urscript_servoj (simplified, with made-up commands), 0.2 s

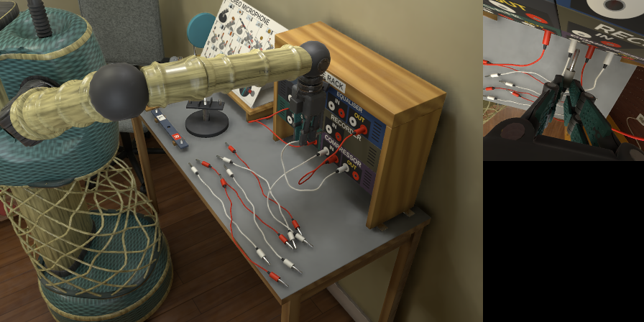R joints 125 29 56 85 -58 -81 4, 827 -151 1030, -2 -1 -100, 63 -77 0, 13. Torso joints 530. Camera 834 -1209 1827, -13 75 -65, 99 15 -3
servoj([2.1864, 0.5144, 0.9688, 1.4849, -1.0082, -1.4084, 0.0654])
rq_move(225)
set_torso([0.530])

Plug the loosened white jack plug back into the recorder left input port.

servoj([2.1805, 0.4989, 0.9702, 1.4646, -1.0030, -1.4108, 0.0619])
rq_move(255)
